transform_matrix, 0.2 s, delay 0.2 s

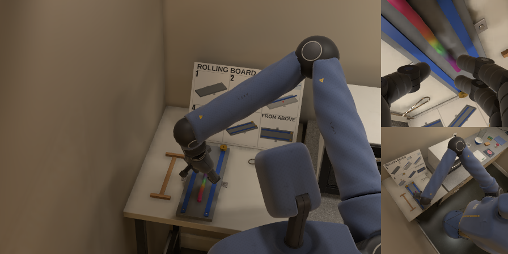R 723 103 82, 44 -20 -87, 77 59 25, 33, tips 0 -30 177, 15 25 178, -15 25 178. Base. Camera -790 327 1527, 77 -9 -63, -12 -99 0
matrix: -0.468 0.766 0.441 0.723 0.778 0.594 -0.204 0.103 -0.418 0.248 -0.874 0.082; gripper: 0.033; thumb: 0.000 -0.030 0.177; index: 0.015 0.025 0.178; middle: -0.015 0.025 0.178
base: 0.000 0.000 0.000

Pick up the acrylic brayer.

matrix: -0.468 0.767 0.440 0.724 0.778 0.593 -0.206 0.103 -0.419 0.245 -0.874 0.102; gripper: 0.030; thumb: 0.000 -0.028 0.177; index: 0.015 0.026 0.178
